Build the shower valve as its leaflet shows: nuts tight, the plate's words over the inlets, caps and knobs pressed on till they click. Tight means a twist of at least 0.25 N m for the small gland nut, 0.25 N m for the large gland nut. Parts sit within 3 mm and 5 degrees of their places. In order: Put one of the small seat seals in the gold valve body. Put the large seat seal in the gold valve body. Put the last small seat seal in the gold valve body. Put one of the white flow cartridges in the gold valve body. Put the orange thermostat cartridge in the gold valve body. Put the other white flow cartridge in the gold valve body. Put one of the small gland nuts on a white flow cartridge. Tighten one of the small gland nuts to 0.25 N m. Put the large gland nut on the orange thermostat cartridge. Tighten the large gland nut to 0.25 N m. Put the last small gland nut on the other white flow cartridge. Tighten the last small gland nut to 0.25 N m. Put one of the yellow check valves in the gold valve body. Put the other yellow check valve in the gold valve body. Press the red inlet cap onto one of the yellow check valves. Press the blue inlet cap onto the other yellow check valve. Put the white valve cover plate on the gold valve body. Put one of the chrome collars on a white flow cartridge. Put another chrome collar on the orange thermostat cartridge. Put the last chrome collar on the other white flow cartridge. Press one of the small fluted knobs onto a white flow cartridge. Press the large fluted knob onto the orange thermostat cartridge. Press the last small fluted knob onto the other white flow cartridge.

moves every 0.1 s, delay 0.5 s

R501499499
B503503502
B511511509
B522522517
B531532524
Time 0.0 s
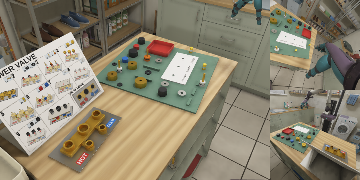C540 R621606497500600500430500572096t515488623i521606624m504606625r487607622l472604602e652520400

B538539529
B541542533
R500500500 B540542533
B537538530
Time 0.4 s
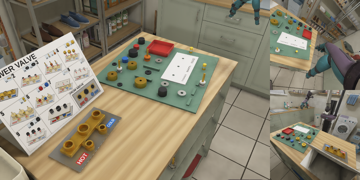C540 R616606497500600500429500570096t515488623i521606624m504606625r487607622l472604602e649520399

B531532525
B522523518
B511512509
hold
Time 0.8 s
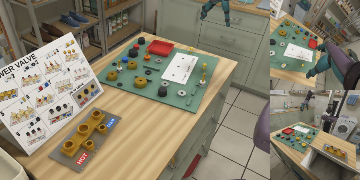C540 R581606491500600500423500564096t515488623i521606624m504606625r487607622l472604602e626520397

hold
hold
hold
hold
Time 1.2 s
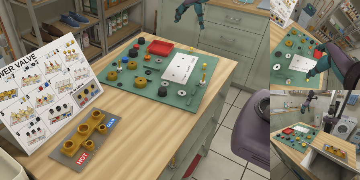C540 R555606484501600500419500558096t515488623i521606624m504606625r487607622l472604602e605520393

hold
hold
hold
Rm500498500
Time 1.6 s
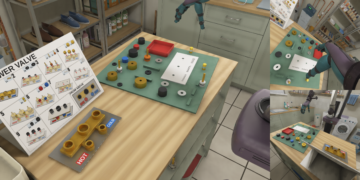C540 R557606485500600500419500559096t515488623i521606624m504606625r487607622l472604602e604520393

Ri498500500m500481499r500489501l500498501
Ri496500500m500456485r500458494l502476507
Ri495500500m502444462r502436467l506446496
Rm502458456r503448447l507438468
Ri498500500m502482468r502476456l504462454
Rl502488463
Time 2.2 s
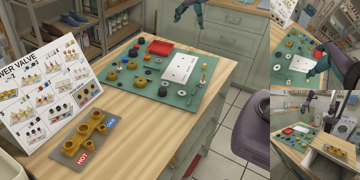C540 R556606485500600500419500559096t515488623i521606624m504606625r487607622l472604602e603520393

Rm500499494l500500484
Rt500501500i500499500m500500496r500501495l501500494
R493503502t500512501i500489501
R482507506t500514501i500488501
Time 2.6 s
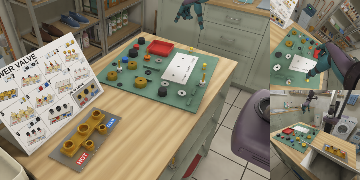C540 R556606485500600500419500559074t515488623i516605624m505548592r489543591l477550598e603520393

R467517511t500515501i500485501
R457527516t500513500i500486500
R451534518t500513500i500487500
R448537519t500513500i500488500
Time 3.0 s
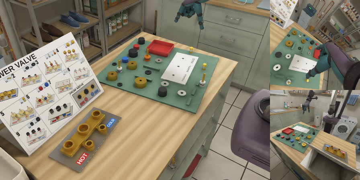C540 R556606485500600500419500559071t515488623i516605624m506544576r490540569l478538561e603520393

R448538518t500512500i500488500
R448538518t500510500i500495500
R448538518t500502500i500495500
R447538518t500502500i499498500
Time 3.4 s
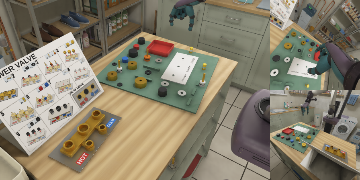C540 R547611488500600500419500558046t515505624i516587625m506544575r490540566l479539559e598522400

R447538518i500496500m500500499
R447538518t501512498i501488498m500500497r500500498l500501498
R448538518t500505499i500495499m500500499r500500499l500501500
R448538519t499499500i499502500m500500501r500500501l500500501
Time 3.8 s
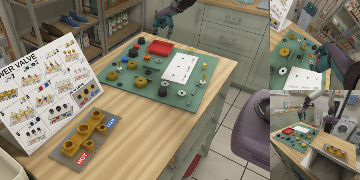C540 R526626495501600499419501558023t515521624i516573625m506544575r490540566l479539559e583531415

R448538519t499495501r500500501e459551518
R448538519e459557516
R448538518
R448537519
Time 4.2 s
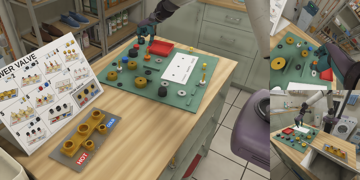C540 R510638501501600499419501558018t515523624i516569625m506544573r490540566l479539559e573540423

R456534516
R466529512
R480520507
hold
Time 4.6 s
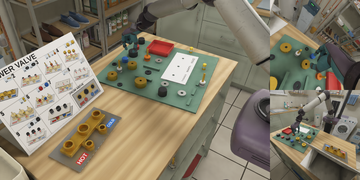C540 R491651507501600499419501558019t515523624i515570625m506544574r490540566l479539560e559558429

hold
hold
R501499500
hold
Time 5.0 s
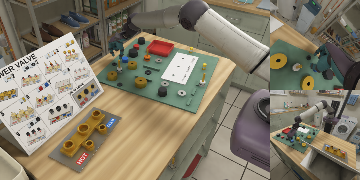C540 R475664513501600499419501558019t515523624i515570625m506544574r490540566l479539560e549579434

R501501500
R501509500
R501518500
R501523500
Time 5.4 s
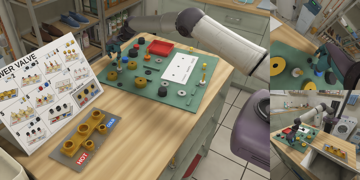C540 R472667514500600500419500558019t515523624i515570625m506544574r490540566l479539560e548584435

R502522500
R502513499
hold
hold
R501503499t500502500
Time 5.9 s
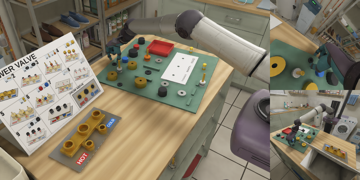C540 R472672514500600500419500558019t515523624i515570625m506544574r490540566l479539560e548587436

R501502499t500506500i500496500
R501500499
hold
Rt500506500i500496500
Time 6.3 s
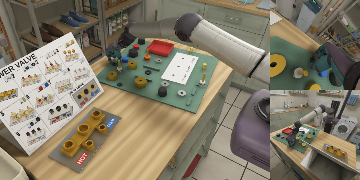C540 R472674514500600500419500559019t515523624i515570625m506544574r490540566l479539560e547589436

Rt500505500i500496500
Rt500505500i500496500
Rt500506500i500495500
Rt500502500i500499500
Rt501507498i501494498m500500499r500500499l500500499
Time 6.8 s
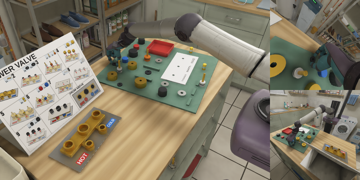C540 R472674514500600500419500559013t515528625i515567625m506544574r490540566l479539560e547589436

Rt501508497i501493498m500500497r500500497l500500498
Rt501510497i501492498l501500497
Rm500500497r500500497
Rm500500497r500500497l501501498
Rm500500497r500501498
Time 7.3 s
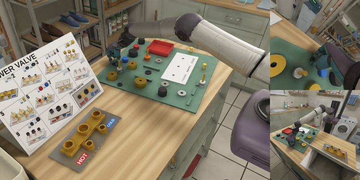C540 R472674514500600500419500559009t515530625i515564625m506544574r490540566l479539560e547589436

Rr500501498l500501499
R501500499
R501497499
R501491499
R501478498
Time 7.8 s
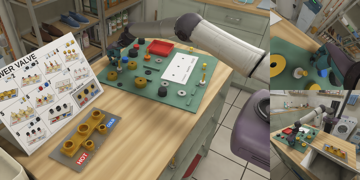C540 R472674514500600500419500559006t515532624i515562625m506544571r490540563l479539557e547589436

R501464495t501505499i501495499m500500499r500500499l500500499
R500457484t501506498i501494498m500500498r500501498l500501498
R499459471t500502499i500498499m500500497r500501497
R497471454499500501500i500498499l500501498
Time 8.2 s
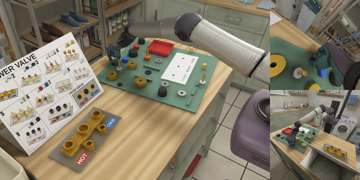C540 R472674514500600500419500559001t515536623i516560624m506544569r490541561l479540556e548589436

R496484442e495457462
R496494435e494463460
R495499433499500500500e494468459
R495500433e496473461
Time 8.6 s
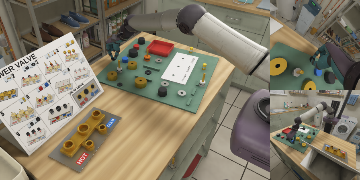C540 R472662511500600500419500559000t515537623i516559624m506544567r490542560l478541554e548581434

R495501433499500500500e496477461
R495501433498500501500e496481460
R493501434e495484459
R492501434e494488458
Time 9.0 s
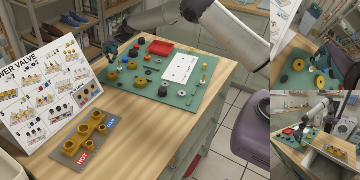C540 R470657492499600500419499559000t515537623i516559624m506544565r490542558l478541553e547565422

R489501434e494492455
R488501434499499500500e493496453
R487501435e493499451
R485501436499500501500e493502449
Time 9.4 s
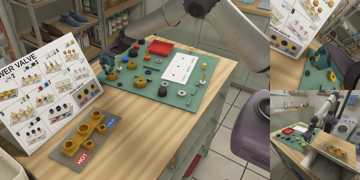C540 R468657468498600498419499559000t515537623i516559624m506544565r490542558l478541553e546556408

R484501436499500501500e493506447
R482501436
R481500437499500500500
R479500437499500501500
